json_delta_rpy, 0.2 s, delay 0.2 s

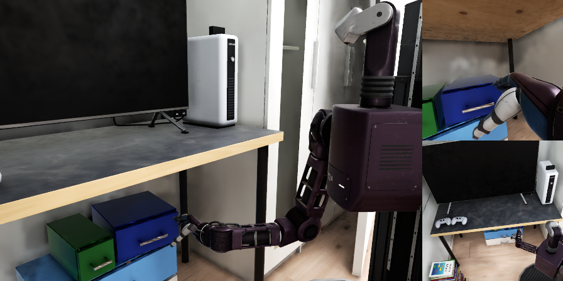R 525 -253 436, 80 -27 -53, -5 -92 40, 81, tips 13 -11 103, 17 89 104, 3 90 105, -10 90 102, -24 88 86. Camera 431 667 933, -3 -98 -21, -100 3 0

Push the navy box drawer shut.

{"done": true}
